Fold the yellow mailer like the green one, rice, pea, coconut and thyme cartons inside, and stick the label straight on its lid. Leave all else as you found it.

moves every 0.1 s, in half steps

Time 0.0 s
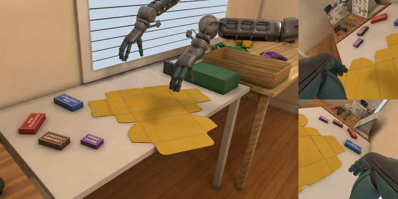C527 R485597557500600500431500428096t515488623i521606624m504606625r487607622e553518642 L536592468500600500569500573096t515512623i521394624m504394625r487393622e643534466

Rt500501500i500499500m500499500r500499500 Lt500499500i500501500m500501500r500501500
R523494487t500504501i500498501r500495500 L527498510t500496501i500502501r500505500
R562488468t500520504i500488503m500492500 L566496527t500480504i500512503m500508500
R594484455t500508502i500494502m500498500 L601496536t500491502i500506502m500502500
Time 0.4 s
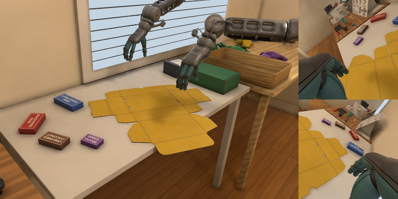C527 R493596552500600500431500428086t515499626i521598626m504602625r488602622e557519641 L545591471500600500569500573086t515501626i521402626m504399625r488398622e649534466

R598482452t500498500i500499500m500498500 L606494539t500502500i500501500m500502500e591498495
R593480450i500504499 L602492540i500496499e590492493
R593482450m500499500 L600494540m500501500
R596482451 L604494539
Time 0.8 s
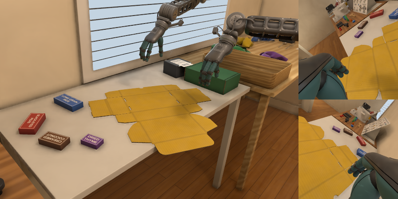C527 R513592542500600500431500428093t515493625i521601626m504602625r487602622e573524636 L566590479500600499569501573093t515507625i521399626m504399625r488398622e668533465

R595482451 L602494539502502498500
R570484462 L576496529
R532492482 L534498513
hold
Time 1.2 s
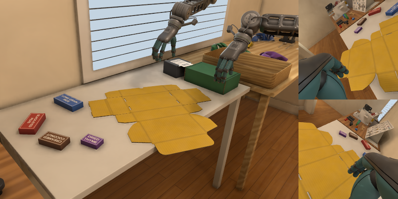C527 R525589536500600500431500428093t515493624i521601626m504601625r487602622e585525632 L579589484500600500569500572093t515507624i521399626m504399625r487398622e681530466

hold
hold
hold
hold
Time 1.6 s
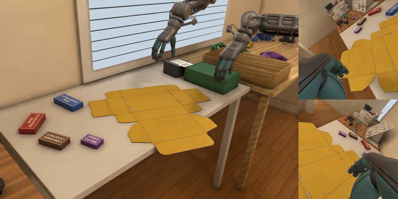C527 R525589536500600500431500428093t515493624i521601626m504601625r487602622e585525632 L579589484500600500569500572093t515507624i521399626m504399625r487398622e681530466

B502500496
B505500489
B510500482
B514500474
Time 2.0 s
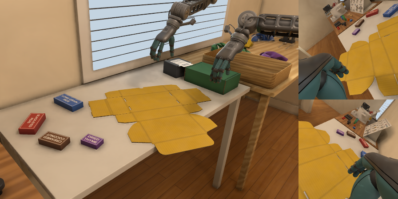C527 R523589537500600500428500430093t515493624i521601626m504601625r487602622e585525631 L575589483500600500572500569093t515507624i521399626m504399625r487398622e677530462

B517500467
B521501460
B525502454
B530503448
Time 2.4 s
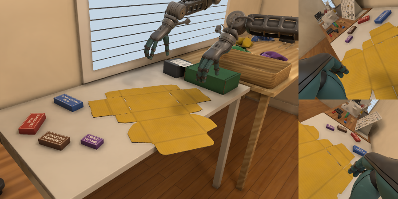C527 R515589542500600500420500440093t515493624i521601626m504601625r487602622e589525628 L561589482500600500580500560093t515507624i521399626m504399625r487398622e661530450

B534505442
B537507437
B540509432
B544512428
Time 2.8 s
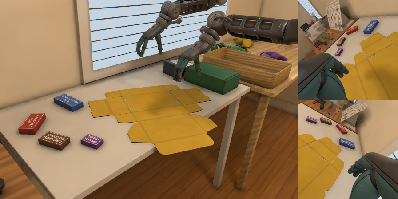C527 R506589548500600500410500456093t515493624i521601626m504601625r487602622e594525619 L539589480500600500590500544093t515507624i521399626m504399625r487398622e633530431

B547515424
B549519420
B549523417
B550527416
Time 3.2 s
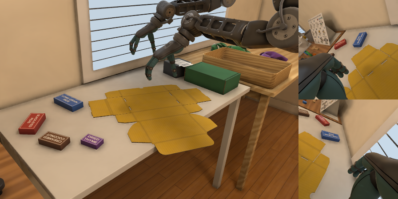C527 R497589552500600499402500478093t515493624i521601626m504601625r487602622e599525602 L514589479500600500598500522093t515507624i521399626m504399625r487398622e594530410

B550531414
B548534413
B546537413
L502500500 B543540414
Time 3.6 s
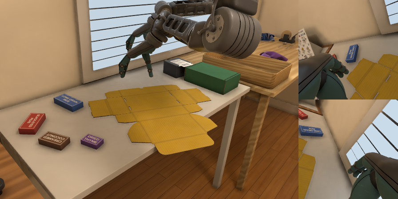C527 R492589555500600499400500504093t515493624i521601626m504601625r487602622e604525577 L490589480500600500600500496093t515507624i521399626m504399625r487398622e549530393

B540542415
B536543416
B532543419
B528542422
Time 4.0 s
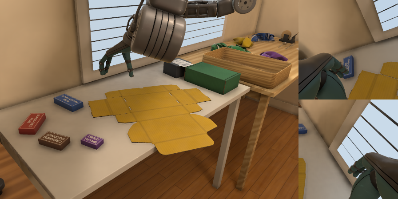C527 R493589553500600499404500528093t515493624i521601626m504601625r487602622e605525548 L472589481500600500596500472093t515507624i521399626m504399625r487398622e508530383

R500500500 B523541425
B519539429
B516537434
B512534439
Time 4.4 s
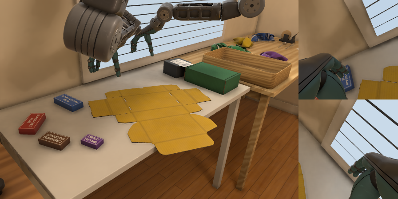C527 R496589550500600500412500547093t515493624i521601626m504601625r487602622e605525522 L461589483500600500588500453093t515507624i521399626m504399625r487398622e475530380

B509530445
B507526451
B505523457
B504520463
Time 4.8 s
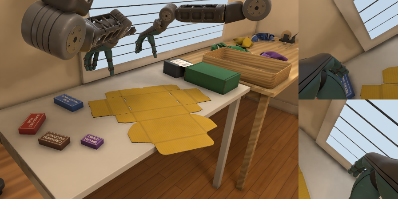C527 R501589546500600500419500559093t515493624i521601626m504601625r487602622e605525502 L457589485500600500581500441093t515507624i521399626m504399625r487398622e455530382

B503516470
B501511478
B501507485
B501504492
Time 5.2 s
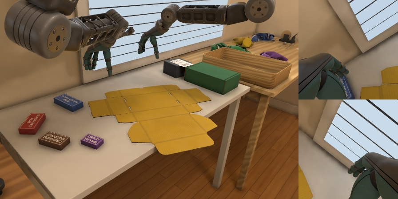C527 R503589545500600500423500564093t515493624i521601626m504601625r487602622e604525493 L456589486500600500577500436093t515507624i521399626m504399625r487398622e446530383

hold
hold
hold
hold
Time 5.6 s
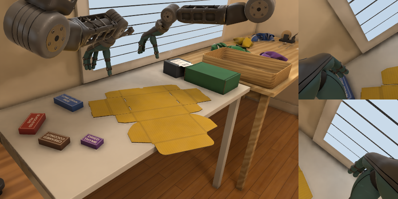C527 R503589545500600500423500564093t515493624i521601626m504601625r487602622e604525492 L456589487500600500577500436093t515507624i521399626m504399625r487398622e445530383

hold
hold
R502502500500498500500t500498500i500501500m500502500r500502500 L500502500500502500500t500502500i500499500m500498500r500498500
R517516498502484502500t500495499i500505499m500505500r500505500 L503518495502510500500t500505499i500495499m500495500r500495500
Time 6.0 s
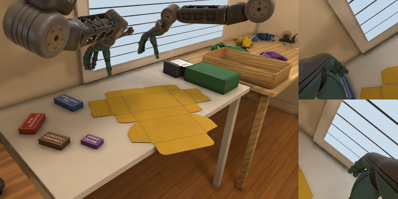C527 R504589544499600500422500562096t515491624i521602625m504602625r487603622e604525492 L456589486500600500576500435096t515509624i521398625m504398625r487397622e445530383

R534530495501470506500 L508534491505520503500
R544538493500464508500 L511542488507524504500
R542540493500462508500 L510542490507526504500
R541540490501462506500 L506542489507526504500
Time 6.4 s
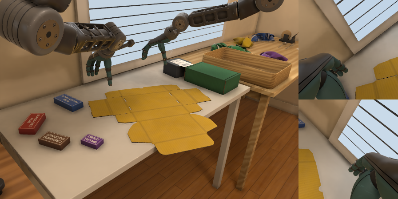C527 R512597543494600500408495540096t515488623i521606624m504606625r487607622e616516508 L457598485497600505563505423096t515512623i521394624m504394625r487393622e443527380

R541538492501462506500 L508542490507526504500
R541540492500462508500 L506542489507524504500
R540540494500462508500 L506542489507524504500
R542538495501464506500 L508542490507526504500e488492497
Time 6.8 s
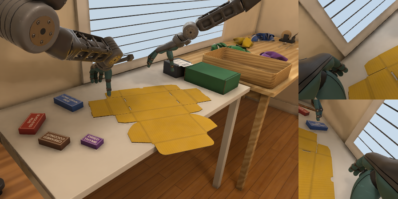C527 R521606541489599498401489513096t515488623i521606624m504606625r487607622e620506530 L459607483496599511548511413096t515512623i521394624m504394625r487393622e442525377

R541538492501464506500 L508544490507526504500
R541540492500462508500 L506542489507524504500
R542540495500462508500 L508542490506524501500
R542538495501464506500 L506542489505526503500
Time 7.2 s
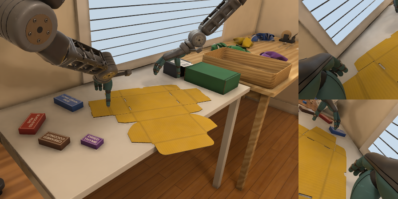C527 R530614540484599496402484486096t515488623i521606624m504606625r487607622e613498552 L461616481496599516531517406096t515512623i521394624m504394625r487393622e441524377

R542538493501464506500 L504540491507524504500
R542540493501462506500 L506538489506518501500
R542540493499464506500 L506532493504514501500
R528536492499474504500 L502528498
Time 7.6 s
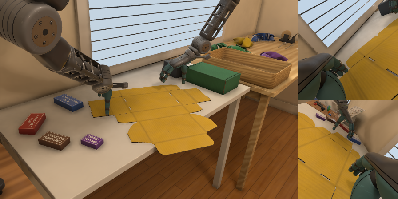C527 R538622539481598492410479461096t515488623i521606624m504606625r487607622e605498561 L462624479496598520518521404096t515512623i521394624m504394625r487393622e443526377

R514534493500486502500 L500524500
R505534495500494500500 L500522500e506508510
R502532498 L498520500
R498520500 L498512500
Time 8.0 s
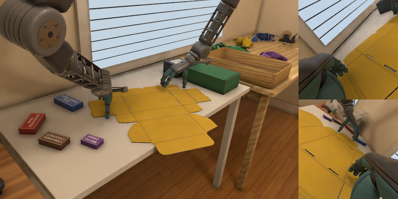C527 R539627538481598491412479458096t516486622i521606624m504606625r487607622e602503560 L462627480497598520518521404096t515515622i521394624m504394625r487393622e445527379

R504512501
Lt500497501
Rt499502501
Lt500497501
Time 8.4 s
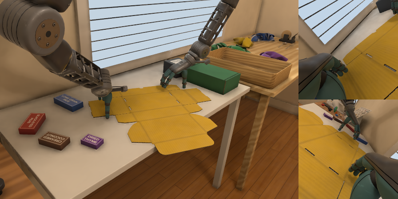C527 R539628538483598492411481458096t516487623i521606624m504606625r487607622e601503561 L462627480497598519518519403096t516513623i521394624m504394625r487393622e444527380

Rt498502501 L501508496
Lt499497501
hold
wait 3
Rt498502500
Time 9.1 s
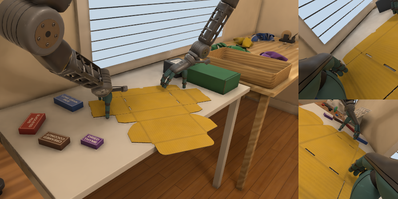C527 R539628538483598492411481458096t516487623i521606624m504606625r487607622e601503561 L462627480497598518518519403096t515513623i521394624m504394625r487393622e443527380

hold
hold
Rt498503501
hold
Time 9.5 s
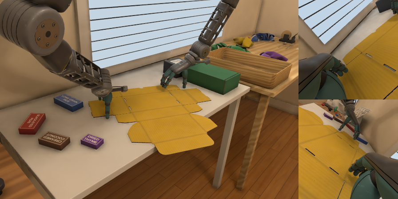C527 R539628538483598492411481458096t515487623i521606624m504606625r487607622e601503561 L462627480497598518518519403096t515513623i521394624m504394625r487393622e444527380

hold
Rt498503500
hold
Rt498504500 Lt500497501
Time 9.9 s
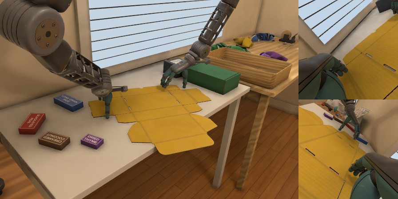C527 R539628538483598492411482458096t515488622i521606624m504606625r487607622e601503561 L462627480497598518518519403096t515513623i521394624m504394625r487393622e444527380

Rt498505501
hold
hold
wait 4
R495508485 L509506514
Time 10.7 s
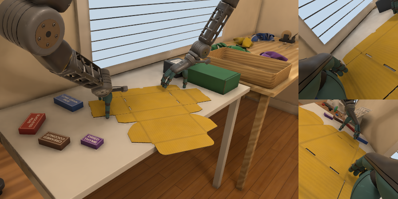C527 R539628538484598492411482458096t515489623i521606624m504606625r487607622e602503561 L462627480497598518518519403096t515512623i521394624m504394625r487393622e444527380

R493504474 L516504532
R500504471 L508502541
R513504476t502504501 L492500539t504493503
R529504471t505503501 L479502551t504491503
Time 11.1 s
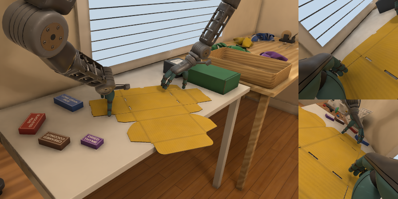C527 R540627535483598492412481457096t508490622i521606624m504606625r487607622e603503559 L463628486497598519518519403096t514516621i521394624m504394625r487393622e444530385

R539504461t508502501 L470502565t503491503
R544506458t509501501 L469502577t502489504
R541506454t510500500 L470504580t501488504
R540506447t511499500 L477504579t500487504e495512569
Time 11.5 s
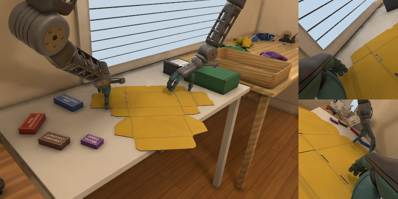C527 R547627527482598492412480457096t510492623i521606624m504606625r487607622e607502556 L457627501497598519518519404096t516516622i521394624m504394625r487393622e441532396

R537506441t511499500 L483504578t500487504
R534506436t510500500 L487504581t500486504
R535508432t510501501 L495504581t500486504
R533508425 L502504576
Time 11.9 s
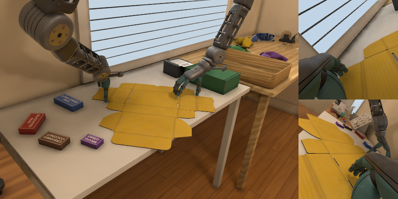C527 R554627515482598492412480457096t514490622i521606624m504606625r487607622e612503550 L455627517497598518518519403096t515515622i521394624m504394625r487393622e440533412

R530506420 L509504573t501485504
R524506427t510503501 L512506558
R518502447 L512502541
R518484473 L500482518t504486504
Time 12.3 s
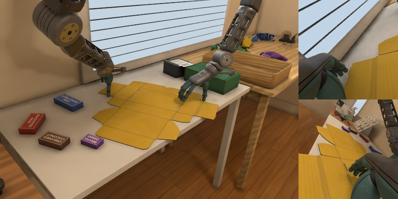C527 R558627502482598492412481457096t518489623i521606624m504606625r487607622e616504542 L457627529497598518518518403096t513512623i521394624m504394625r487393622e442533423

R522460493 L487460501e473490482
R520442504t496499500 L483442494t502500500e458480475
R511440504t493497500 L487440495t499509498e460478477
R506462501t493497500 L495462497t499511497e476486487
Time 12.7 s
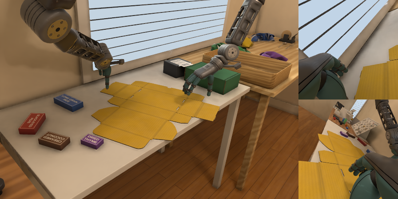C527 R562617502481598491412479458096t519489623i521606624m504606625r487607622e620495545 L454616529497598520518521404095t516504625i521394624m504394625r487393622e435530419

hold
Lt499504499
hold
hold
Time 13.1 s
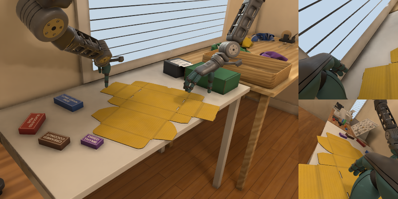C527 R562615502481598491412479458096t516488623i521606624m504606625r487607622e621493545 L454615529497598520518521404096t515513623i521394624m504394625r487393622e434529419

R465502521500504500500 L519504467
R428506542500510500500 L542506431
R407506550500512500500 L552508411e516510426
R410506548500512500500 L551506415e517506430
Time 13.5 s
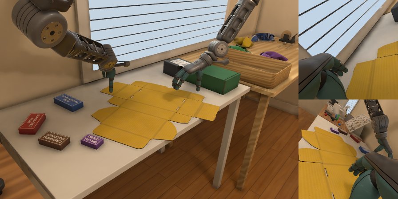C527 R548616510481598492409479464096t516488623i521606624m504606625r487607622e618496547 L462616515496598520518521404096t515512623i521394624m504394625r487393622e436531408

R409506552500512500500 L550506419e521504433
R412506548500512500500 L553508417e523502433
R412506548500512500500 L551508415e522498435
R411506550500512500500 L551508417e524496438
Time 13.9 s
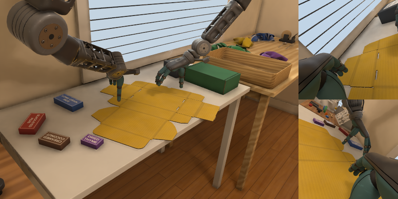C527 R529618521480598494406479472096t516488623i521606624m504606625r487607622e612503549 L473617497496598521518521404096t515512623i521394624m504394625r487393622e441531394

R411506550500512500500 L551508417e525494440
R411506550500512500500 L551508417e525492442
R411506550500512500500 L551506417e524488446
R409506550500512500500 L551506417e523486450
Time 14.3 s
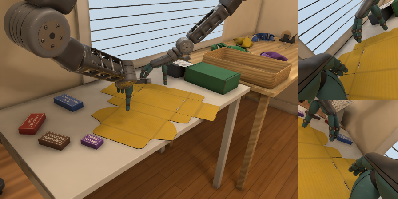C527 R510619531480598496404479480096t516488623i521606624m504606625r487607622e604510551 L483619480496598521518521404096t515512623i521394624m504394625r487393622e446529382

R409508550500512500500 L551506417e523486452
R411506550500510500500 L551508417e522486456
R411506550500512500500 L549508416e519486459
R411506550502512500500 L549508416e518484463
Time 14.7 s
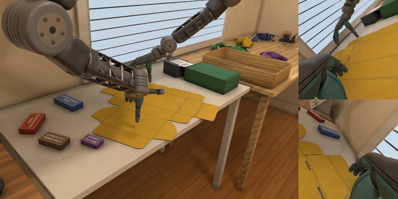C527 R491621542480598497403480488096t516488623i521606624m504606625r487607622e592517554 L494620462496598521518521404096t515512623i521394624m504394625r487393622e450526372

R410506546500512500500 L551508415e520486465
R412506548500512500500 L551506417e519486469
R411506552500512502500 L548508418
R417508545500510500500 L545508424
